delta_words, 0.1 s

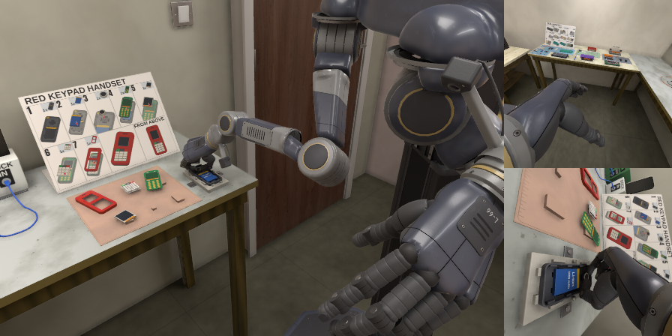R -178 562 994, -5 87 49, -100 -2 -8, 5, tips 18 32 107, 18 60 108, 6 44 67, -10 41 60, -21 40 54. L 93 265 258, -64 72 27, 44 5 90, 96, tips 15 12 123, 21 -106 124, 4 -106 125, -13 -107 122, -28 -104 102. Base. Camera 1401, -1 49 87, 100 1 0

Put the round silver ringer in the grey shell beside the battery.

R right 0 close 4t500502499i500497499m500500500r500500500l500500500 L right 0 B500500500
